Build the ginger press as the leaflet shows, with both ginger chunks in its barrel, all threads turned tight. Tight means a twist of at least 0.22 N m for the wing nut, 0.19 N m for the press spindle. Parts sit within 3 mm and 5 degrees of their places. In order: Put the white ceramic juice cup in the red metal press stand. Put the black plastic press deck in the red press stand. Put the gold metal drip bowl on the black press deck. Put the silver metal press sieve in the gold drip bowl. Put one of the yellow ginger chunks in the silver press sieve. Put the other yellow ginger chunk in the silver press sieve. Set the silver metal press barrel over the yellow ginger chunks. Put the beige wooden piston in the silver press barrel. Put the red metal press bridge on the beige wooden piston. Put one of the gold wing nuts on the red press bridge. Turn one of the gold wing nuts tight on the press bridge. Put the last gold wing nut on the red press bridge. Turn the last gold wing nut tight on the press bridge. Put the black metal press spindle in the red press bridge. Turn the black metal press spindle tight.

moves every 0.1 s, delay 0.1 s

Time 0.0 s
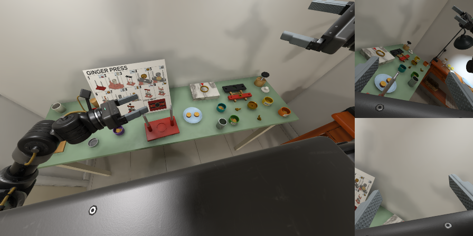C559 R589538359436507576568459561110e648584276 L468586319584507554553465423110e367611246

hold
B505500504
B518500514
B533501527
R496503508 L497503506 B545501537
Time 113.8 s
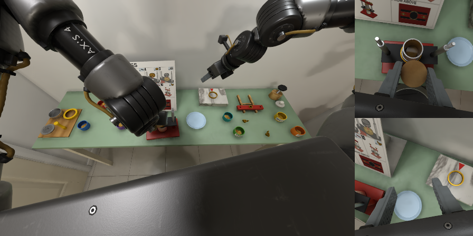C559 R536596364468585542579500561058e617519324 L479609315503586551600499495038e446505306

hold
hold
hold
hold
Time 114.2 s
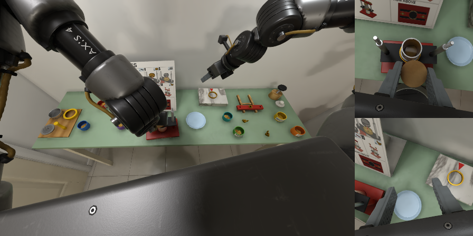C559 R536596364468585542579500561058e616519324 L479610315503586551600500495038e446505306

L499500518
L497500535
L496501534500500500500
L496502522
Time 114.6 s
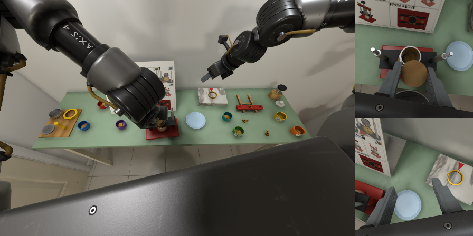C559 R536596364467585542579500561058e616519324 L479610323502586551600500496038e438507308

L499503511
L501506505
L501509502
L500512501
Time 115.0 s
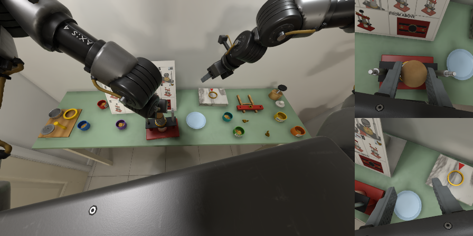C559 R536596364468585542579500561058e616519324 L478611329502586551600500495038e434511309

L499513500
L500513500
L500513500
L500513499e504509504
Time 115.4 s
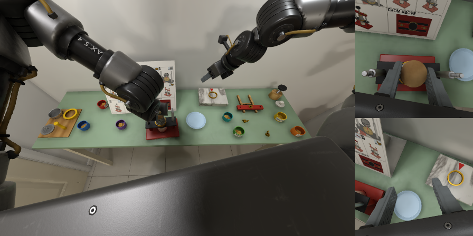C559 R536596364468585542579500561058e617519324 L478617329503586551600500495038e435516311

L500510499
L500506500
L499503500
hold
